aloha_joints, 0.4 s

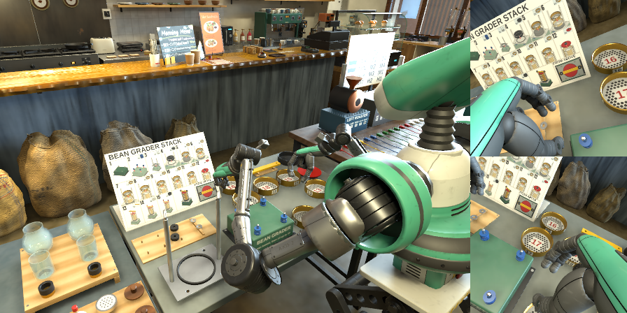R joints 29 13 -26 126 21 -97 41, 458 -25 217, -4 33 -94, 99 10 -1, 38, tips 15 20 124, 24 72 126, 6 74 125, -10 40 66, -22 39 60. L joints 38 40 -25 115 30 -86 52, 549 205 199, 7 -18 -98, -97 -24 -3, 37, tips 15 -21 124, 24 -73 125, 6 -74 125, -10 -40 66, -22 -39 60. Torso joints 236. Base. Camera -212 717 790, 73 -51 -45, -56 -83 1
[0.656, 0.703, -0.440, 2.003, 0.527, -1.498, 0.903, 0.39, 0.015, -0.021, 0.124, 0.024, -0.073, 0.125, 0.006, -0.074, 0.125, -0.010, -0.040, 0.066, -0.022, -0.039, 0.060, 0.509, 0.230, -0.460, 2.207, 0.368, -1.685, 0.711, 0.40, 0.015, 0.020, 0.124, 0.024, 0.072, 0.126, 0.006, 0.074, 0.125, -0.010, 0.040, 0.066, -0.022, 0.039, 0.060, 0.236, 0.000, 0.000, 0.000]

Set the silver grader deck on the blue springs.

[0.497, 0.917, -0.132, 1.868, 1.000, -1.266, 0.503, 0.39, 0.015, -0.021, 0.124, 0.024, -0.073, 0.125, 0.006, -0.074, 0.125, -0.010, -0.040, 0.066, -0.021, -0.040, 0.059, 0.616, 0.202, -0.683, 2.079, 0.410, -1.474, 0.955, 0.39, 0.015, 0.021, 0.124, 0.024, 0.072, 0.125, 0.006, 0.073, 0.125, -0.010, 0.040, 0.066, -0.021, 0.039, 0.060, 0.235, 0.000, 0.000, 0.000]
